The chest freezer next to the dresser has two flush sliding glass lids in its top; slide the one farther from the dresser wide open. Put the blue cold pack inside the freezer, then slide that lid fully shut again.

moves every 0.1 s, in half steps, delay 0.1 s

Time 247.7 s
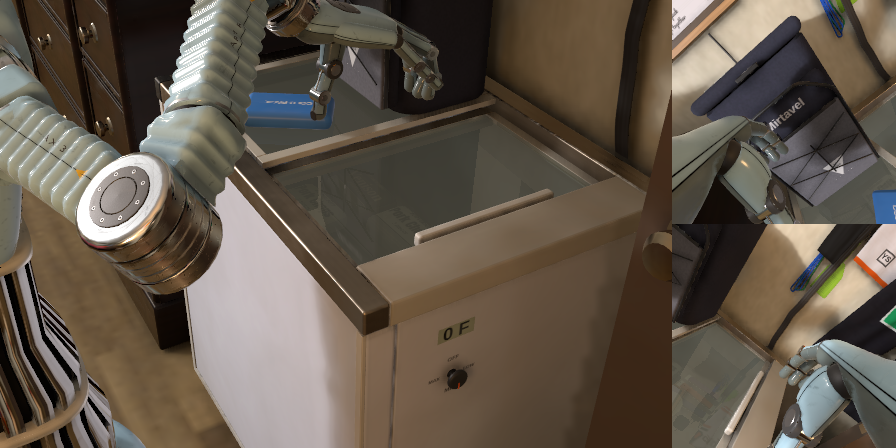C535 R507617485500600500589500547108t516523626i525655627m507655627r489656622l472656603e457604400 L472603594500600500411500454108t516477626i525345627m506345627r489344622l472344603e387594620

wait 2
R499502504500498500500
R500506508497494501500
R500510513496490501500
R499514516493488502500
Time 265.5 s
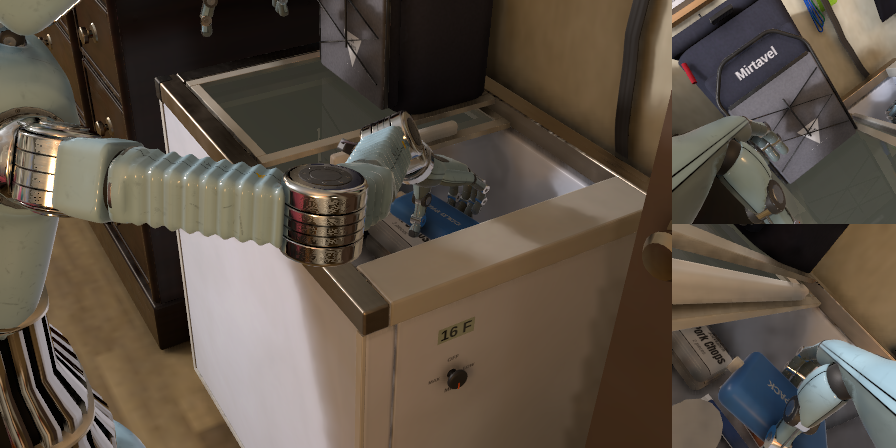C535 R540700540493599491571511570089t516533628i525639627m506640627r489640622l472634606e493633446 L462637598515599497407513465108t516477626i525345627m506345627r489344622l472344603e361625627

R514536528504512499500e510472556
R512534523504510499500t501519503i499483501m500490500e508468555
R509530519504506501500e504464554
R508526515504504501500e502464555
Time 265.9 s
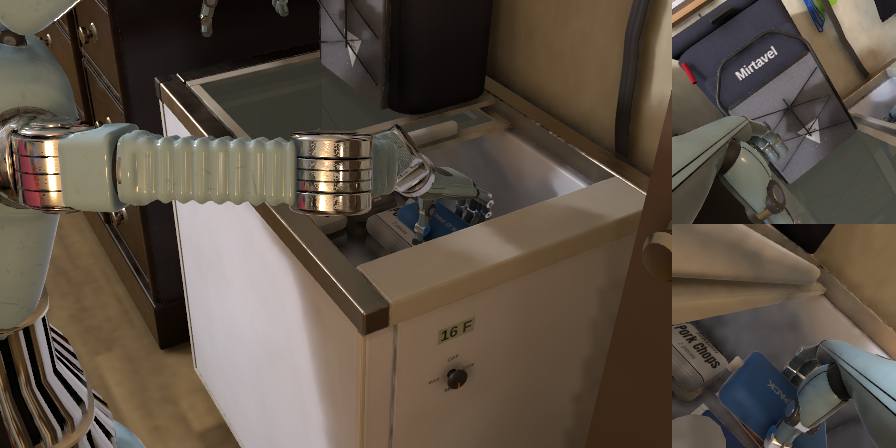C535 R543709546492600495577510563087t516536629i524639627m506639627r489640622l472634606e495627458 L462637598515599497407513465108t516477626i525345627m506345627r489344622l472344603e361625627

R509520511504502499500e499464556
R508520507504500499500e495464555
R508520502e494472553
R507518498502500501500e494482544
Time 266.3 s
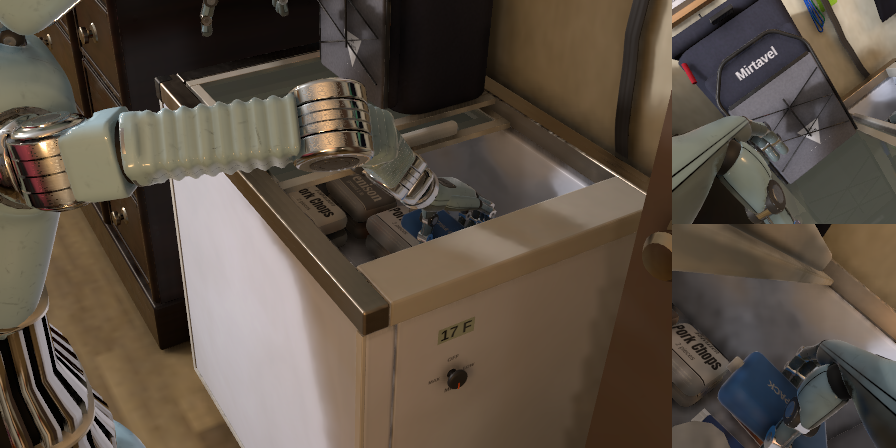C535 R545715548491600498577508563085t517538630i524639627m506639627r489640622l472634606e495619470 L462637598516599497407513465108t516477626i525345627m506345627r489344622l472344603e361625627

R509514492504498501500e497492530
R510510488e497496516
R511506485502500501500e500500508
R512506483502500501500t500514500m500489499r500496501e500500500
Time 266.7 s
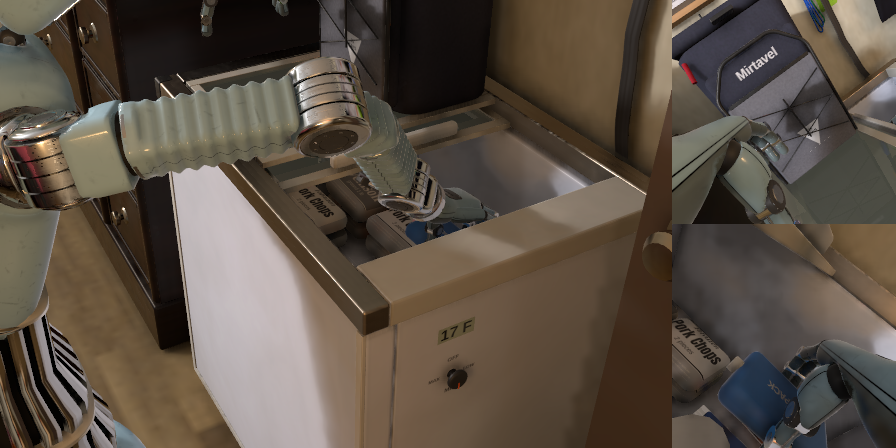C535 R547718547491600500576507565085t517538630i524639627m506639627r489640622l472634606e494617477 L462637598516599497407513465108t516477626i525345627m506345627r489344622l472344603e361625627

R512504481502500501500e502502494
R510500482e502502494
R509498484502502501500e502502494
R508496488e501500496
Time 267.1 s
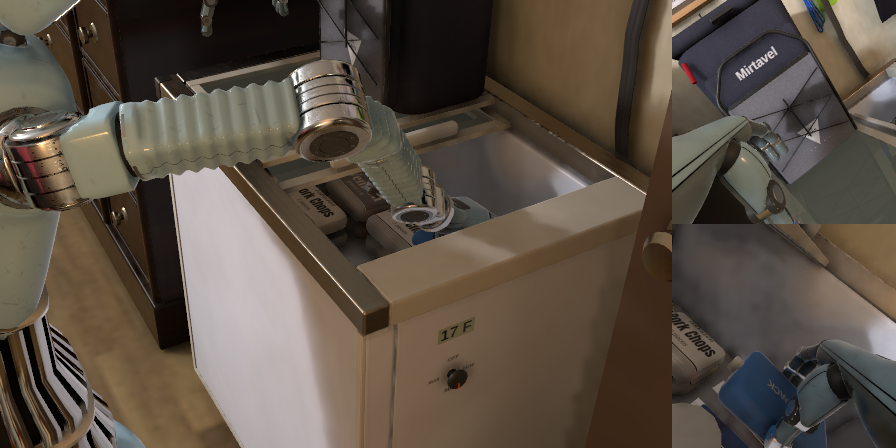C535 R549720543490599501576507565089t516534628i524639627m506640627r489640623l472634606e495618476 L462637598516599497407513465108t516477626i525345627m506345627r489344622l472344603e361625627

R504496493e501500496
Re501500498
hold
hold
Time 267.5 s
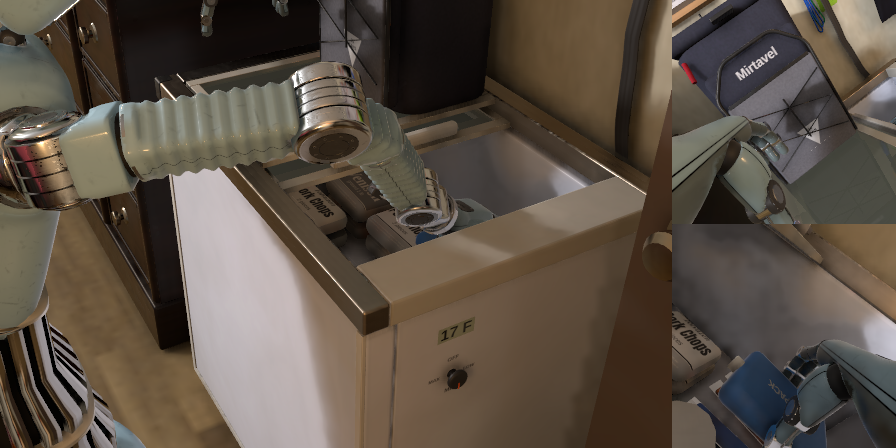C535 R550719542490599502576507564089t516534628i524639627m506640627r489640623l472634606e495618475 L462637598516599497407513465108t516477626i525345627m506345627r489344622l472344603e361625627

hold
R500498500
R502500501
R508506502499506497500
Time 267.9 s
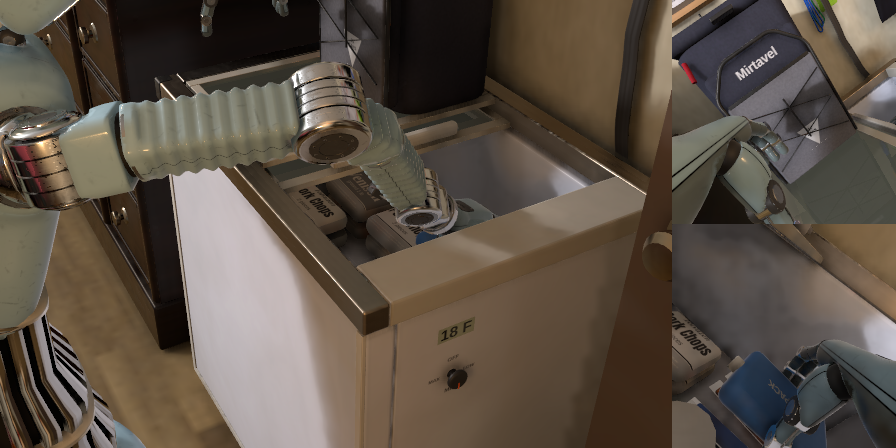C535 R550720542490599502576507564089t516534628i524639627m506640627r489640623l472634606e495618475 L462637598516599496407513465108t516477626i525345627m506345627r489344622l472344603e361625627

R515514505497512497500
R522522505495516496500
R522532503494522494500e493524548
R521538498492526493500i500483501m500490500r500497500e492532546
